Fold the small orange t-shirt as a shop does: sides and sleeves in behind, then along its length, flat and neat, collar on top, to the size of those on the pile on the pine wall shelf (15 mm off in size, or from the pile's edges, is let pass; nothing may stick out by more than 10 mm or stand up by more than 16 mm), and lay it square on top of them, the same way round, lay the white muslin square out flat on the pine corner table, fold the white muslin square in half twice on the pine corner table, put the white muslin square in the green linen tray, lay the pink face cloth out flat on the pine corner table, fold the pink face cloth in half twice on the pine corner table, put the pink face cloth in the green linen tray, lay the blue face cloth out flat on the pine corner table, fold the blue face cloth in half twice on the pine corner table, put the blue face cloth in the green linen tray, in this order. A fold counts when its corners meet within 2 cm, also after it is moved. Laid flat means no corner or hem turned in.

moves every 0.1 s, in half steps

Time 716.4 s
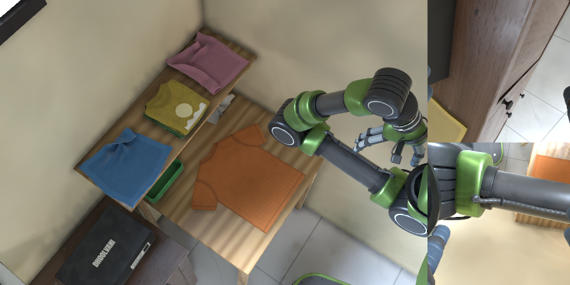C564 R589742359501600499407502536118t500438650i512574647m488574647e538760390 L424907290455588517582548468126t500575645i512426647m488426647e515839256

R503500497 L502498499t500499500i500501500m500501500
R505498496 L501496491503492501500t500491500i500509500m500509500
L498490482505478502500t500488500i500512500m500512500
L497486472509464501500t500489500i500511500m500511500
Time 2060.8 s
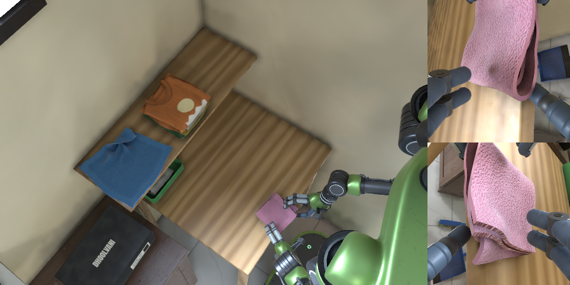C564 R555920381416553492448423536055t500463646i512535646m488536646e668839371 L537921360476552582550579464054t500536646i512465647m488465647e580840253

R491472492 L496484501
R489480491 L496486501
R489484491 L498488501
R489486491 L500490500
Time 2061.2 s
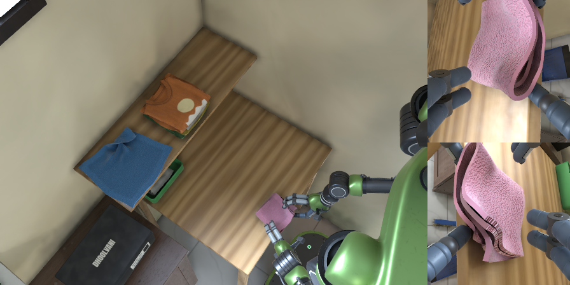C564 R553915379415552495450421536055t500463646i512535646m488536646e670838375 L537918360476552582550579464054t500536646i512465647m488465647e581840253

R489488491 L500488500
R490490491 L498488501
R491492492
hold
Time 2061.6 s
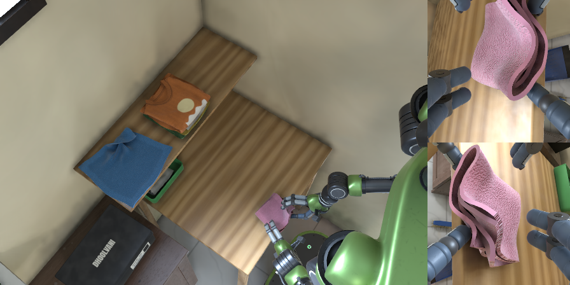C564 R551914378415552495450421536055t500463646i512535646m488536646e670839378 L537916360476552582550579464054t500536646i512465647m488465647e581839252

hold
hold
hold
hold
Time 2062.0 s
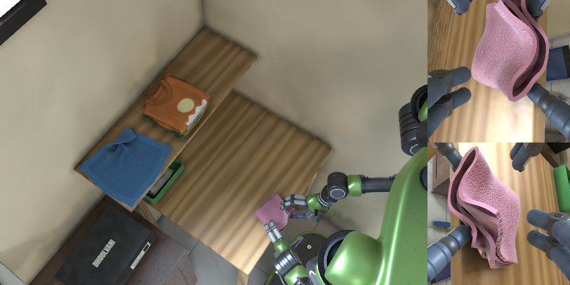C564 R551913378415552495450421536055t500463646i512535646m488536646e670839378 L537916360476552582550579464054t500536646i512465647m488465647e581839252

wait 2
R502502499t500504500i500497501m500497501 L502502499t500497500i500504500m500503500
R504504499t500505500i500495501m500495501 L504504499t500495500i500505500m500505500
R506506498t500505500i500495500 Lt500495500i500505500
R505506496t500505500i500494500m500495500 L503506497t500495500i500505500m500505500
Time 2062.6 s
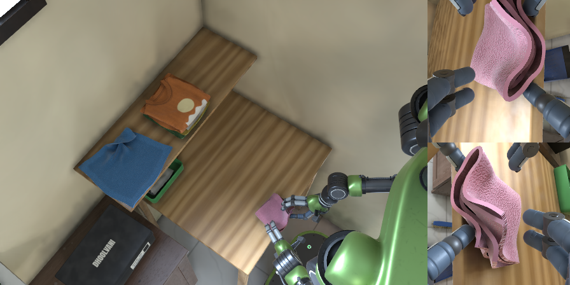C564 R551914378415552495450421536048t500467646i512532647m488532647e670839378 L537917360476552582550579464047t500533646i512469647m488468647e581839252

R503506497t500505500i500494500m500494500 L503506497t500495500i500505500m500505500
R503506497t500506500i500495500m500494500 L505506496t500495500i500505500m500505500
R503506497t500506500i500494500m500494500 L506506498t500495500i500505500m500505500
R505506496t500506500i500494500m500494500 L506506498t500495500i500505500m500505500
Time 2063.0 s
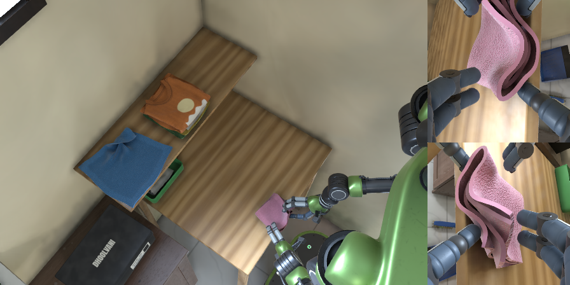C564 R552915377415552495450421536034t500474646i512525647m488525647e670839379 L538918359476552582550579464035t500527646i512475647m488474647e580839251

R505508496t500506500i500494500m500494500 L503506497t500495500i500505500m500505500
Rt500506500i500494500m500494500 L503506497t500495500i500505500m500505500
R504506499t500506500i500494500m500494500 L503506497t500495500i500505500m500505500
R504506499t500506500i500494500m500494500 L503506497t500495500i500505500m500505500
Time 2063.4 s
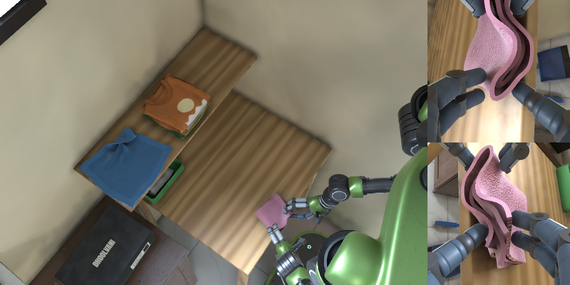C564 R553916377415552495450421536022t500480646i512519647m488519647e670838380 L538919359476552582550579464025t500522646i512479647m488479647e580839251

R505506496t500506500i500494500m500494500 L503506497t500495500i500505500m500505500
R505506496t500506500i500494500m500494500 L505506496t500495500i500505500m500505500
R505506496t500506500i500494500m500494500 L505508496t500494500i500506500m500505500
R503508497t500506499i500494499m500494499 Lt500494500i500506500m500505500
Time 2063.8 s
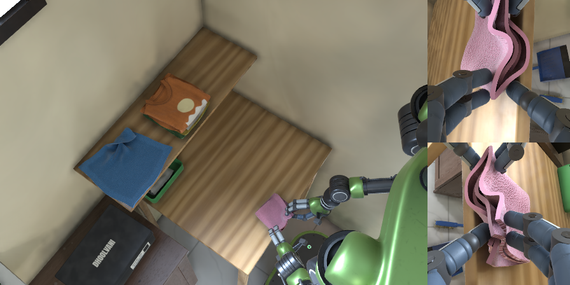C564 R554917376415552495450421536010t500486647i512513647m488513647e671838380 L539920358476552582550579464012t500515646i512486647m488485647e580839250

R503508497t500507499i500493499m500493499 L504506499t500494500i500506500m500505500
R503508497t500503499i500493499m500493499 L504506499t500494500i500506500m500505500
R503506497i500493499m500493499 L504506499t500494499i500507499m500505500
R506506498i500492499m500492499 L503506497t500493499i500507499m500505500
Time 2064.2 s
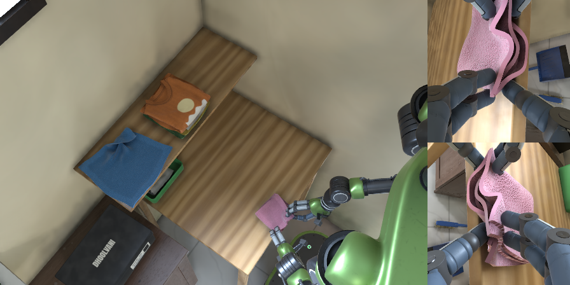C564 R554918376415552495450421536009t500485647i512510648m488510648e671838381 L540921358476552582550579464005t500512647i512489648m488490647e579839250

R504504499i500492499m500492499 Lt500492499i500508499m500506500
Ri500492498m500492498 Lt500497499i500503499m500506500
Rt500506498i500496498m500496498 L502502499m500506499
Rt500512496i500492497m500492497 Lt500495498i500506498
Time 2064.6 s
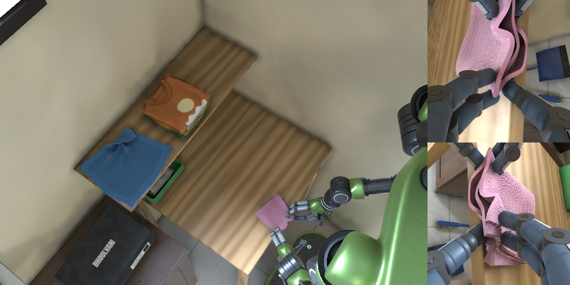C564 R554918375415552495450421536008t500483647i512508648m488509648e671838382 L540921358476552582550579464003t500512647i512489648m488495647e579839250

Rt500516494i500489495m500489495 Lt500489496i500510497m500505498
Rt500519492i500486494m500486494 L500500500t500484493i500513495m500508496
Lt500481491i500515493m500510494
hold
Lm500510495
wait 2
R498498501t500514493i500490495m500490495 L498498501t500486493i500511495m500507496
R496496501t500501497i500504498m500504498 L495496504t500501497i500498498m500493499
R494494502t500486499i500520499m500520499 L493492504t500518499i500482499m500478500
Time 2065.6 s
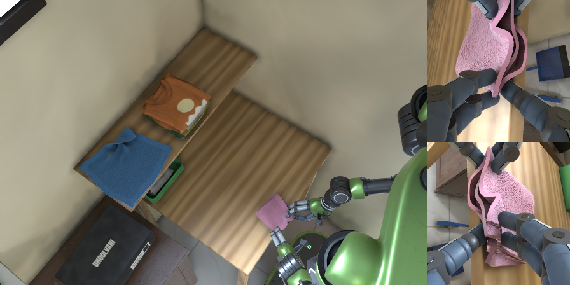C564 R554918375415552495450421536007t500484646i512508647m488509647e671838381 L540921358476552582550579464001t500510646i512489647m488494646e579839250

R495494504t500482499i500524499m500524499 L493492504t500524499i500478499m500475500
R493494504t500480499i500524499m500524499 L493492504t500526500i500477499m500476501
Rt500489500i500513500m500513500 L494492506t500513500i500487499m500487500
R492496503t500496500m500505500 L492492507t500504500i500495500
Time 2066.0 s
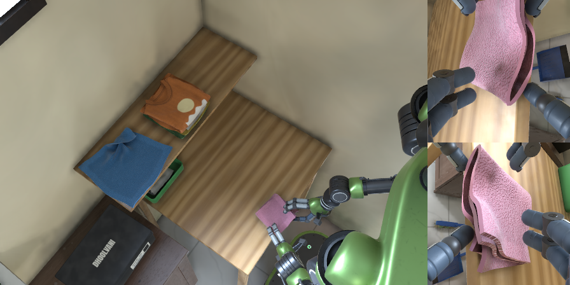C564 R553917376415552495450421536051t500465645i512532646m488533646e670838381 L539920358476552582550579464050t500535645i512467646m488469647e580839251

R492496503t500501500i500501500 L492490507
R493494504m500499500 L493492504i500501500
R495494504t500501500 L493492504i500501500
R495494504 L493492504
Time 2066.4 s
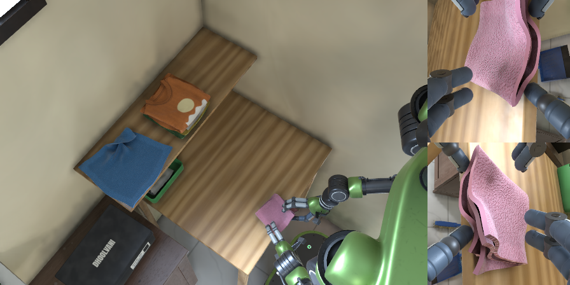C564 R552917376415552495450421536051t500466645i512533646m488534647e670839380 L538919359476552582550579464050t500534645i512466646m488467646e580839252

R494494502 L493492504
hold
hold
hold
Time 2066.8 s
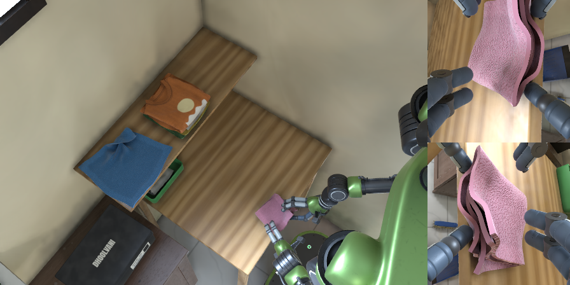C564 R552916377415552495450421536051t500466645i512533646m488533647e669839380 L537918360476552582550579464050t500534645i512467646m488467646e580840252

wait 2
R503506503 L502510499
R506512504500498500500 L503518497
R508516506 L508524493
R510518505 L513526487
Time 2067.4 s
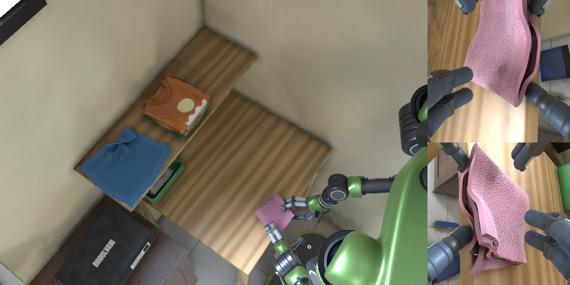C564 R552917377415552495450421536051t500466645i512533646m488533647e669839378 L537920359476552582550579464050t500534645i512467646m488467646e580840253

R510518505498498501500 L519520481497498499500
R510520505 L524516471495496498500
R512522504497498499500 L526506464493496498500
R513524506495496498500 L524498460492494496500
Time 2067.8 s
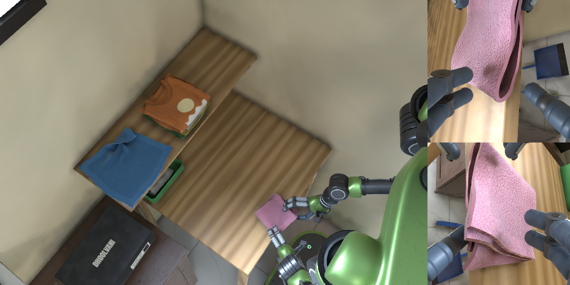C564 R554920378415552493450421536051t500466645i512533646m488533647e669839376 L541923356475554581551578464050t500534645i512467646m488467646e579838249

R515524506495496498500 L514490459490494495500
R514522504493496498500 L502484461487492494500
R517516501492496496500 L490478463485490493500
R520510497492496496500 L480472465483490493500
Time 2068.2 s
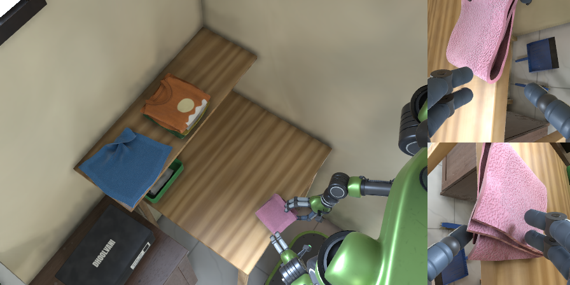C564 R556924379415552490448423537051t500466645i512533646m488533647e667839371 L542921349474560576555574461050t500534645i512467646m488467646e581835245

R523506494492496494500 L472470467483490493500
R525504492494496494500 L466468469483490493500
R522500490494496494500 L463466472484490495500
R520498491494498496500 L460464476484490495500
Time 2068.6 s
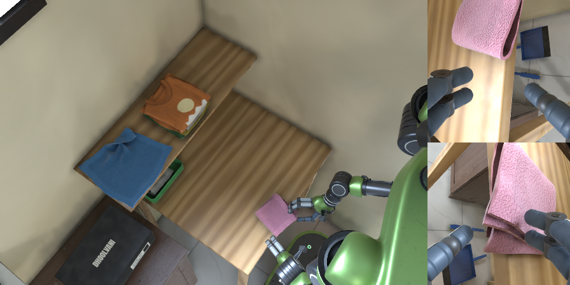C564 R560924377417555486445426539051t500466645i512533646m488533647e667839367 L537916344472567569560568457050t500534645i512467646m488467646e590835250

R515494493494498496500 L454464478486492496500
R511490496 L451462481486492496500
R508488497496498495500 L449462481486492496500
R504486499 L450460483487492498500
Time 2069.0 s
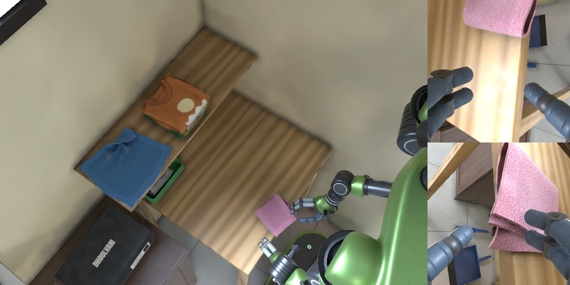C564 R562924376418556484443428540051t500466645i512533646m488533647e668838365 L531911341471572563563564455050t500534645i512467646m488467646e596836257

R502486499497500497500 L450462483487492498500
R500486500497500497500 L452464484489494498500
L465472489491494499500
L478484493
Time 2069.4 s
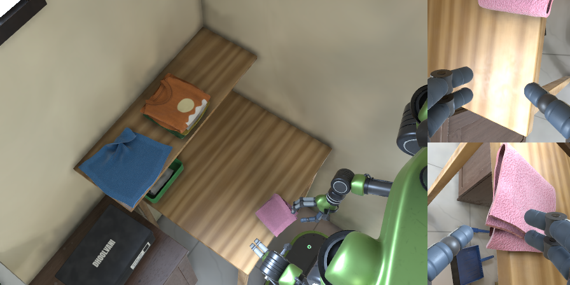C564 R562921376420557483442430541051t500466645i512533646m488533647e668838364 L523905338470577556565560454050t500534645i512467646m488467646e596839264

R500498500 L490494497497498499500
hold
hold
L500500500
R499500498
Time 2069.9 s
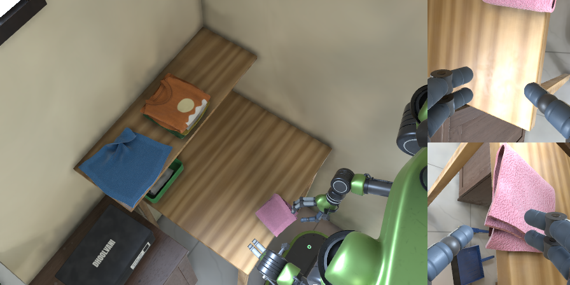C564 R563921376420557483441430541051t500466645i512533646m488533647e668838364 L522904338470578555566559453050t500534645i512467646m488467646e596839265

R496500493503492497500 L498500501
R489500487506482494500 L497500499
R485498480509474490500 L495500498
R482498479511472490500 L493500498499500503500
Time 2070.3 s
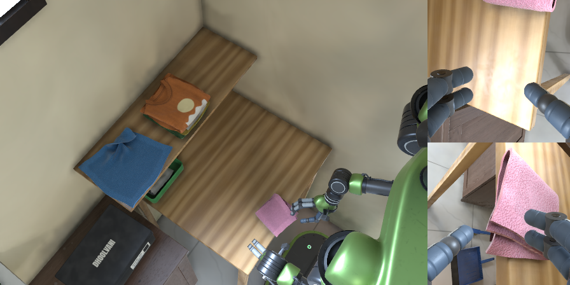C564 R562921374423560479437431535051t500466645i512533646m488533647e667839368 L521904337470578555566559453050t500534645i512467646m488467646e596839266

R482500477511470490500 L493500498
R483500476513470489500 L493500498
R483500476513470487500 L494500496
R483500476511470488500 L494500496
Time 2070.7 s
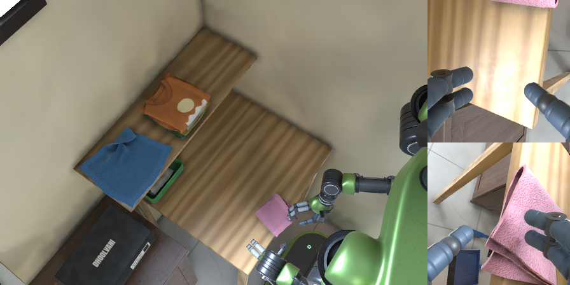C564 R559921371430566471428433520050t500466645i512533646m488533647e664842375 L520904337469578555565559453050t500534645i512467646m488467646e596839266

R482500477511470488500 L494500496
R483500476511470490500 L493500498
R481500475511470490500 L493500498
R483500474511470490500 L495500498501498502500
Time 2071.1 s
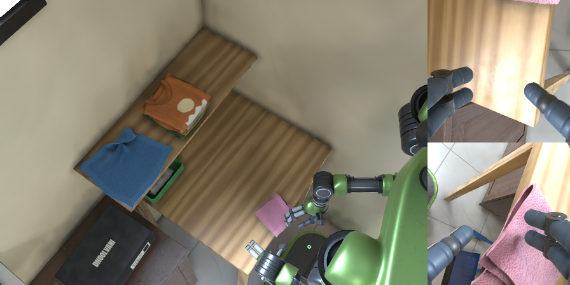C564 R557921367440572465423437504050t500466645i512533646m488533647e658845380 L519904337469578555565559453050t500534645i512467646m488467646e597840268

R483500474512470492500 L495498498
R485500475510470492500 L494498496
R488502477509470497500
R488502479509470501500 L494500496
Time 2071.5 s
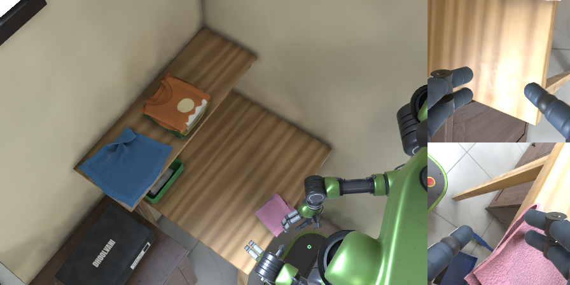C564 R554922363449576460421440488050t500466645i512533646m488533647e652847384 L518904336468577555565560454050t500534645i512467646m488467646e597839268

R490502478509470508500 L495500498
R490502478508470512500 L495500498
R493504479506470513500 L495500498
R493504479506470513500 L494500496
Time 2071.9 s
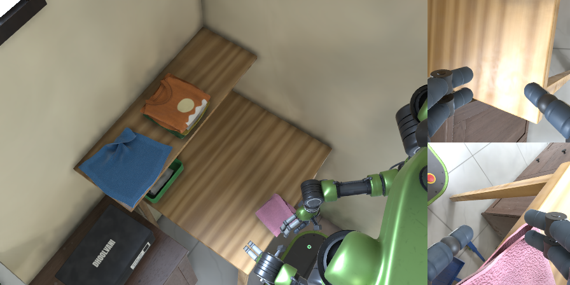C564 R553922359452576455427437472050t500466645i512533646m488533647e650848386 L518904336468577555565560454050t500534645i512467646m488467646e597840269

R493504479506470513500 L494500496501500502500
R493504479507470515500 L494500496
R493504479507470515500 L495498498
R493504479507470515500 L495498498
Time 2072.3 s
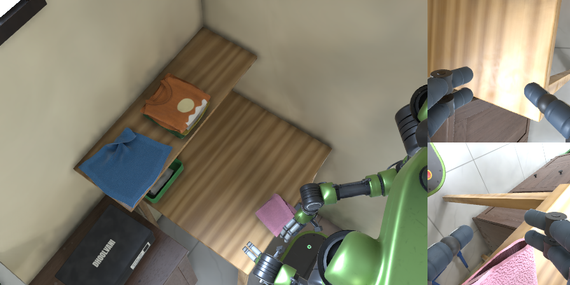C564 R552923356454574451436434460050t500466645i512533646m488533647e649848387 L517904335467577555565561454050t500534645i512467646m488467646e598840270

R493502479507470515500 L493498498
R493502479507470515500 L493500498498498501500
R490502482506472513500 L495500498
R487504487506474511500 L495500498
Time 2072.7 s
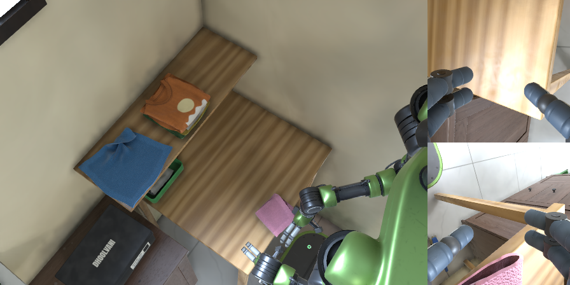C564 R551923353457573446450431447050t500466645i512533646m488533647e647848388 L516904335467577554565561454050t500534645i512467646m488467646e597840271

R482504496504480507500 L494500496501500502500
R476504504502486506500 L494500496
R470502512 L494500496
R467502520 L495498498
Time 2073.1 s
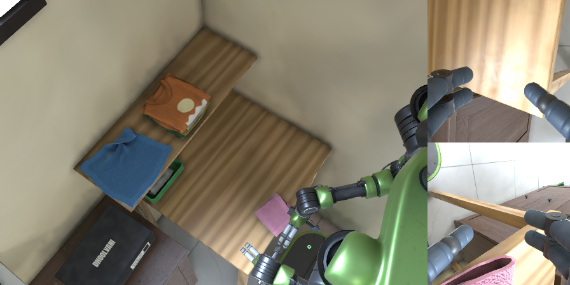C564 R547924353460572443458431442050t500466645i512533646m488533647e644849387 L515904334466577555565561454050t500534645i512467646m488467646e598840272

R467502522 L493498498
R469500521 L493500498
R474494515 L495500498
R481490513 L494500496499498503500
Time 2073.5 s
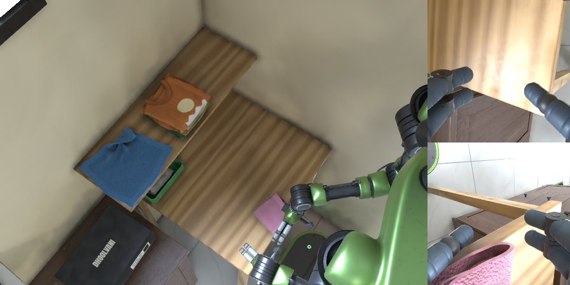C564 R542924356460572443458430442050t500466645i512533646m488533647e640850385 L514904334466577555565561454050t500534645i512467646m488467646e598841273

R488486508
R493484504 L495498498
R496488501
R498492501 L497500499
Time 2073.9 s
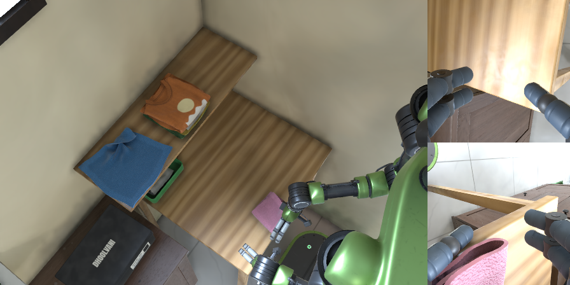C564 R541922357460572443458430441050t500466645i512533646m488533647e639851385 L513904334465577554564562454050t500534645i512467646m488467646e598841273

L499500498
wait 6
L502498499
hold
hold
hold
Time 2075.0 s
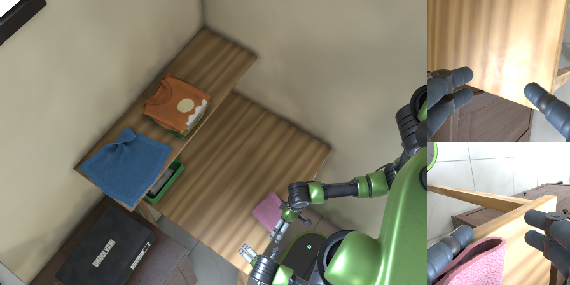C564 R541921357460572443458430442050t500466645i512533646m488533647e639851385 L513904333465577554564562454050t500534645i512467646m488467646e598841273

R503502501t500504500i500496500m500496500
R503502503t500505500m500495500
R504504505i500495500m500495500
R504504505t500505500i500495500m500495500
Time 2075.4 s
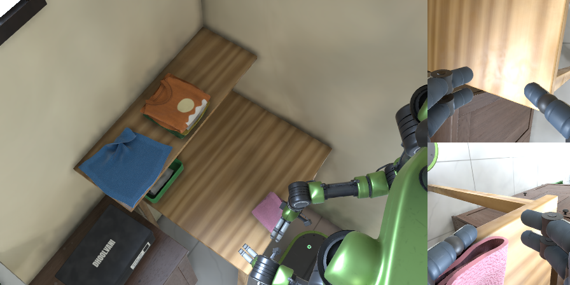C564 R541922357460572443458430442042t500470645i512529646m488529647e640850385 L513904333465577554564562454050t500534645i512467646m488467646e598841273

R504506505t500505500i500495500m500495500
R503506503t500505500i500496500m500495500
R503506503t500505500i500496500m500495500
R504506505t500505500i500496500m500495500
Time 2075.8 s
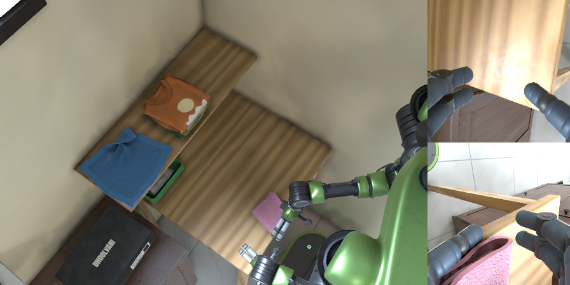C564 R541923358460572443458430442031t500476645i512524646m488523647e640850385 L513904333465577554564562454050t500534645i512467646m488467646e598841273

R504506505t500505500i500496500m500495500
R504506505t500505500i500496500m500495500
R506506504t500505500i500496500m500495500
R504506505t500505500i500496500m500495500
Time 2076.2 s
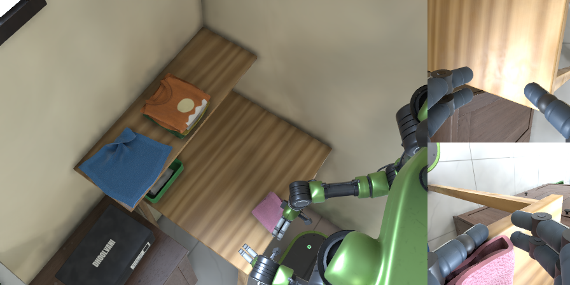C564 R542924359460572443458430442020t500482645i512520646m488518647e640850384 L513904333465577554564562454050t500534645i512467646m488467646e598841273

R504506505t500505500i500496500m500495500
R504504505t500505500i500496500m500495500
R504504505t500505500i500496500m500495500
R504504505t500505500i500496500m500495500
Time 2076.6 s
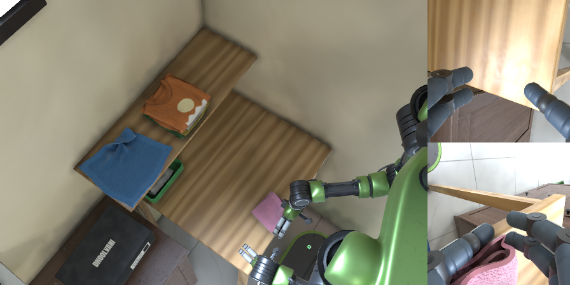C564 R542925360460572443458430442009t500488645i512516646m488513647e641850384 L513904333465577554564562454050t500534645i512467646m488467646e598841273

R504506505t500505500i500496500m500495500
R504506505t500505500i500496500m500495500
Rt500505500i500496500m500494499
Rt500505500i500496500m500493499
